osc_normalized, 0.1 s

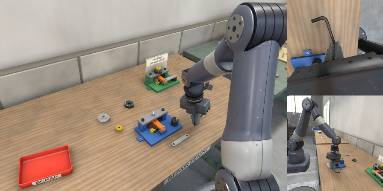R 370 -219 46, -17 -17 -97, -94 -25 21, 5. Base. Camera 14 365 641, 63 -51 -59, -60 -80 5

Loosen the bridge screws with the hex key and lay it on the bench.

[-0.003, -0.010, -0.014, 0.053, -0.072, -0.093, 1.00, 0.000, 0.000, 0.000]
